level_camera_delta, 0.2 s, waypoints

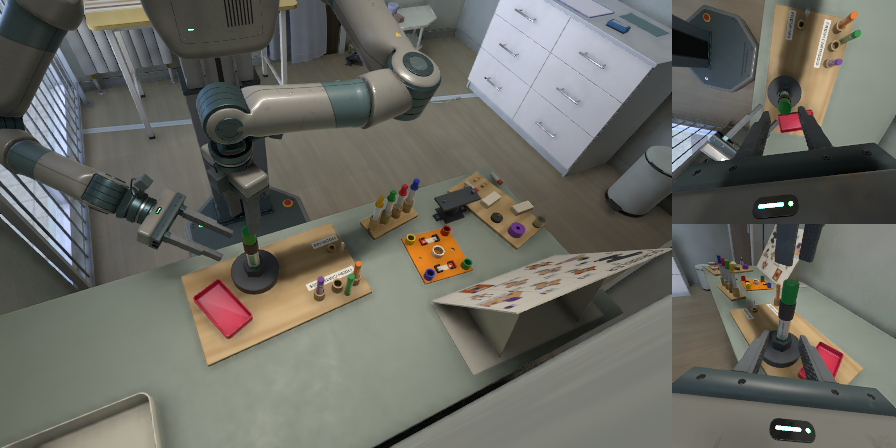R -204 725 468, 90 41 -17, -19 0 -98, 55. L -137 607 455, 0 100 0, 71 0 -71, 52. Base. Camera 847, 7 80 60, 100 -8 0

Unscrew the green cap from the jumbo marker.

R515506497500499500500 L502516500500500500500 B500500500
